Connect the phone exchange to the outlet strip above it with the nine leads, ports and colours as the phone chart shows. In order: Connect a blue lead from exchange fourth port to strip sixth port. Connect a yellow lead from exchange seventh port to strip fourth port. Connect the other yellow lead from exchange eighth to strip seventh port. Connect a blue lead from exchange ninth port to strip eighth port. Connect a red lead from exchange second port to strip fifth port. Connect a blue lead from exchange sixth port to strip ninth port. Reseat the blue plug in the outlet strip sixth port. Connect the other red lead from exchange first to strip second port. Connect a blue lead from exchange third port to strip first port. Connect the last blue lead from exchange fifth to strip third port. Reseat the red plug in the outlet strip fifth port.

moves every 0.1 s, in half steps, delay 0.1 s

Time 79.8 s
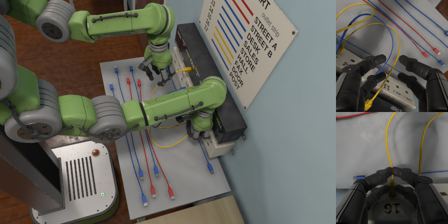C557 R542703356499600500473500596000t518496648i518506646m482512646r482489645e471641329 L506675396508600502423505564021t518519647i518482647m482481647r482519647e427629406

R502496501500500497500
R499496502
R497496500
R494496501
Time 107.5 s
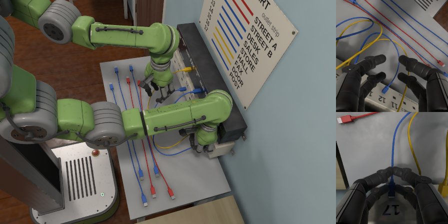C557 R545703344499600500473500596000t519498646i518506647m482511646r482488646e471641325 L506682383501600500423500564021t518519646i518482647m482481647r482519647e432627402

R521496506
R521496506
R513496506
R516496505
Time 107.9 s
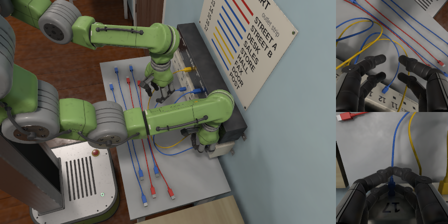C557 R546703344500600500473500596000t519498646i518506647m482510646r482487646e472640325 L506682383501600500423500564021t518519646i518482647m482481647r482519647e432627402

R518496507
R521496506
R522496508
R503502503500500500500
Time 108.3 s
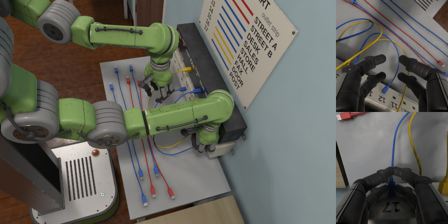C557 R546703344500600500473500596000t519498646i518506647m482510646r482487646e473640325 L505682383501600500423500564021t518519646i518482647m482481647r482519647e432627402

hold
hold
hold
hold
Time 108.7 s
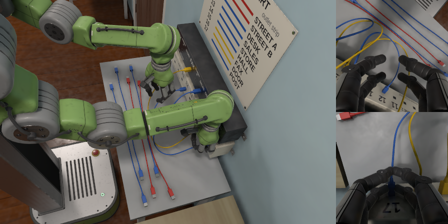C557 R546703344500600500474500596000t519498646i518506647m482510646r482487646e471641325 L506682383500600500423500564021t518519646i518482647m482481647r482519647e432627402

hold
R503500503
R499500502
R496500502
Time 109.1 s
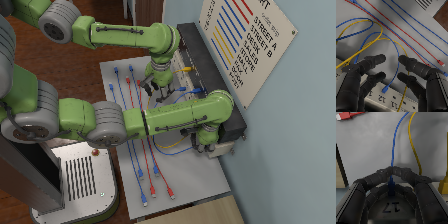C557 R546703344500600500474500596000t519498646i518506647m482510646r482487646e471641325 L506682383500600500423500564021t518519646i518482647m482481647r482519647e432627402

R494502501
hold
R494500501
hold
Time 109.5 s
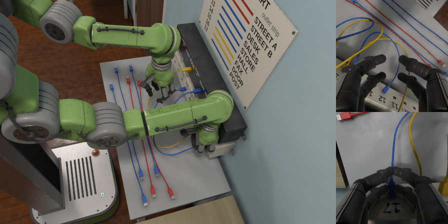C557 R546703344500600500473500596000t519498646i518506647m482510646r482488646e471641325 L506682383500600500423500564021t518519646i518482647m482481647r482519647e432627402

R494502501
Rt500530478m500458469r500543470 L495500503500498500500
R494500501t500521486i500466476m500467479r500534480 L479504514500490500500
R494498501t500501496i500490492m500489494r500513494 L462512528500480500500
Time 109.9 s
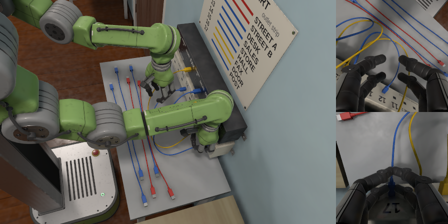C557 R546703344500600500473500596000t519498646i518506647m482510646r482488646e471641325 L506683383500600500422500563021t518519646i518482647m482481647r482519647e430627403

R494496501t500486500i500510499m500506500r500496500 L448520542500472500500
R494494501t500484501i500513500m500508501r500494501 L443526551500466500500
R488486498t500486502m500508501r500493501 L448534558500464500500
R481478495t500494501i500507501 L455540562500464500500
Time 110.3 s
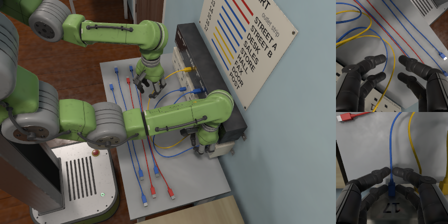C557 R545702344500600500474500596014t519484646i518514646m482516646r482483646e470641324 L495687392501600500411501545021t518519646i518482647m482481647r482519647e418630407

R463474483500506500500t500499500m500502500r500498500 L465546562500464500500
R447476467500512500500r500501500 L472550563502464501500
R449492458499522502500m500499500 L481554562502464501500
R460508454499532502500 L486558561500462500500
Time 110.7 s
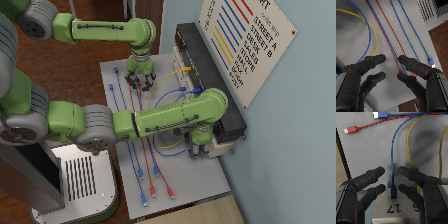C557 R538698340500600500477500597021t519481647i518518646m482519647r482480647e463643322 L489696404500600500403500523021t518519646i518481647m482481647r482519647e412632409

R469518462499536502500 L495560560501462498500
R476520473499538502500 L499562558501464498500
R481518479500538500500 L499564558501464498500
R484516482500538500500 L500562557501466498500
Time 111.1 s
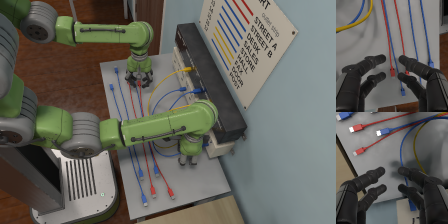C557 R531701332500600500506500600021t519481647i518518646m482519647r482482647e455647319 L488711418500600499400500493021t518519646i518481647m482481647r482519647e412637411

R483518483500538500500 L501552547501470498500
R484518482500536500500 L499536536503478500500
R484518482500536500500 L499518520503488500500
R487518481500538500500 L499506504501496498500
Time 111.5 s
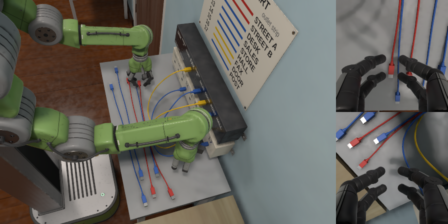C557 R528705328500600500532500595021t519481647i518518646m482519647r482482647e452649317 L488721428499600500404499474021t518519646i518481647m482481647r482519647e415639412

R488520483500538500500
R488518483500538500500 L498498499
R488518483500536500500
R488518483500536500500
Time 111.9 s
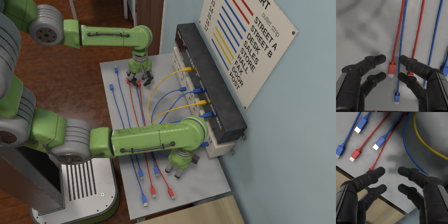C557 R526709324500600501558500582021t519481647i518518646m482519647r482482647e449650316 L488721428500600500404500473021t518519646i518481647m482481647r482519647e415639412

R488520483500536500500
R488518483500538500500
R488518483500538500500
R490518481500538500500
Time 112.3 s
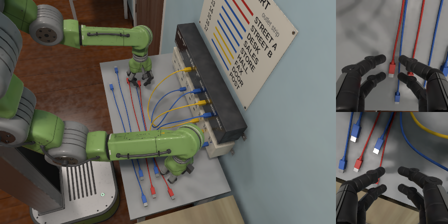C557 R524713321500600501575500566021t519481647i518518646m482519647r482482647e447651316 L488721428500600500404500473021t518519646i518481647m482481647r482519647e415639412

R490520481500536500500
R490518481498536499500
R490518481498538499500
R490518481500536500500
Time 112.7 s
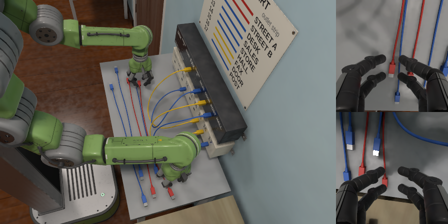C557 R522717317500600501590500543021t519481647i518518646m482519647r482482647e445653315 L488721428500600500404500473021t518519646i518481647m482481647r482519647e415639412

R493516484500530500500
R494512488500522500500
R495504493500512500500
R497500497
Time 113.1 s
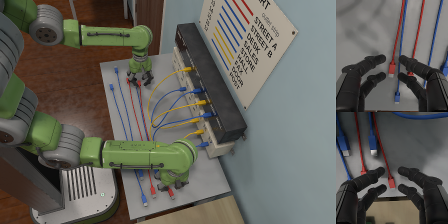C557 R521721314500600501598500521021t519481647i518518646m482519647r482482647e444653315 L488721428500600500404500473021t518519646i518481647m482481647r482519647e415639412

hold
hold
R497504500498490499500 L501502493t500496500i500504500m500505500r500495500
R496510499498480499500 L504506483500502500500
